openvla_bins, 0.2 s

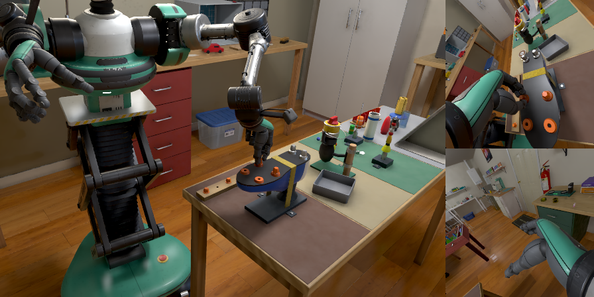R -264 -89 582, 78 63 4, -26 38 -89, 96, tips 15 -12 123, 21 106 124, 4 106 125, -13 107 122, -28 104 102. L 99 24 923, -5 88 47, -46 40 -79, 10, tips 15 -33 125, 24 -58 125, 7 -59 126, -10 -40 65, -22 -39 59. Base. Camera 614, 5 -88 -46

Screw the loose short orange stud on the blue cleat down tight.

128 128 128 128 128 128 255 128 128 128 128 128 128 128 128 128 128 128 128 128 128 128 127 128 128 125 159 145 0 129 123 126 127 128 127 127 128 127 128 128 126 129 128 127 128 128 128
